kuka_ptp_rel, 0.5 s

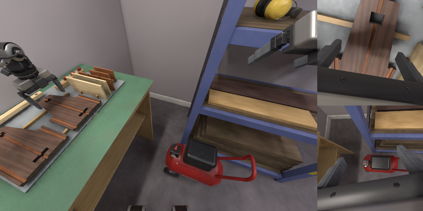R joints 70 70 -33 135 -103 106 59, 394 -295 313, 61 -6 -79, -11 -99 0, 102. L joints 90 59 -104 57 -82 79 68, 503 499 75, 0 0 -100, 94 -34 0, 108. Torso joints 468. Base. Head 0 49. Camera 118 0 458, 66 0 -75, 0 -100 0

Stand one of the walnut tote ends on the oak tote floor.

R: PTP_REL {A1 -2.70, A2 -8.43, A3 -5.28, A4 2.13, A5 -3.39, A6 -8.70, A7 -7.32}
R: GRIP(75.5)
L: PTP_REL {A1 -6.38, A2 -2.43, A3 -0.19, A4 -3.97, A5 1.44, A6 -5.79, A7 -1.71}
SET_torso({t1 0.8})
